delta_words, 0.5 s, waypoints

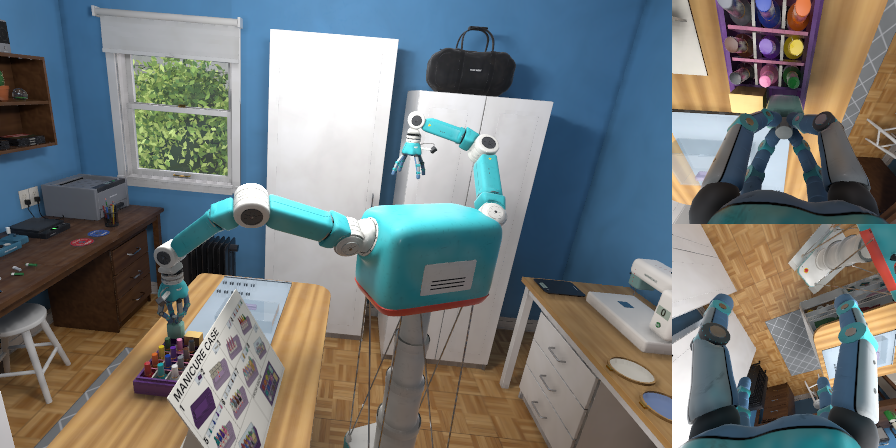R 330 300 1601, 0 100 0, -93 0 -36, 126, tips 0 -73 123, 72 0 123, 0 72 123, -72 0 123. L -435 691 1017, 1 100 -1, -70 0 -71, 13, tips 0 13 122, 13 0 123, 0 -13 123, -13 0 123. Base. Camera 824, 3 33 95, 100 -8 0

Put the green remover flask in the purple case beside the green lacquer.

R right 0 L down 6 tipaway 0 close 13t500490495i484500491m500516491r516500491 B500500500
